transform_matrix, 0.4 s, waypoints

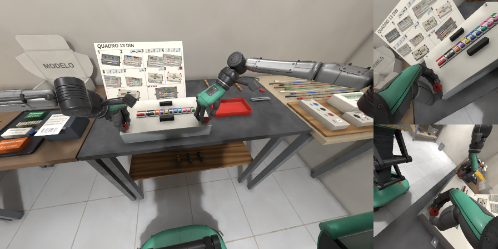R 498 -158 78, -1 -2 -100, -28 96 -1, 19, tips 14 30 124, 24 65 125, 6 64 125, -10 43 56, -22 41 51. L 496 163 79, -2 1 -100, -100 4 2, 19, tips 17 -30 124, 24 -64 125, 6 -64 125, -10 -42 56, -22 -42 51. Base. Head -9 38. Camera 143 -13 426, 69 -12 -72, -15 -99 2
right matrix: -0.960 -0.281 -0.009 0.498 -0.281 0.960 -0.016 -0.158 0.013 -0.013 -1.000 0.078; gripper: 0.019; thumb: 0.014 0.030 0.124; index: 0.024 0.065 0.125; middle: 0.006 0.064 0.125; ring: -0.010 0.043 0.056; little: -0.022 0.041 0.051
left matrix: -0.036 -0.999 -0.017 0.496 -0.999 0.036 0.005 0.163 -0.005 0.017 -1.000 0.079; gripper: 0.019; thumb: 0.017 -0.030 0.124; index: 0.024 -0.064 0.125; middle: 0.006 -0.064 0.125; ring: -0.010 -0.042 0.056; little: -0.022 -0.042 0.051
base: 0.000 0.000 0.000
head: -0.155 0.665

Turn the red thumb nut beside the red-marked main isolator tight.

right matrix: -0.883 0.470 -0.003 0.499 0.470 0.883 -0.005 -0.157 0.001 -0.006 -1.000 0.079; gripper: 0.004; thumb: 0.016 0.044 0.120; index: 0.022 0.056 0.123; middle: 0.006 0.056 0.123; little: -0.021 0.041 0.051
left matrix: -0.679 -0.734 -0.014 0.498 -0.734 0.679 0.004 0.163 0.007 0.013 -1.000 0.080; gripper: 0.005; thumb: 0.016 -0.045 0.120; index: 0.023 -0.058 0.123; middle: 0.006 -0.057 0.122; ring: -0.011 -0.042 0.056; little: -0.021 -0.040 0.052
head: -0.154 0.664
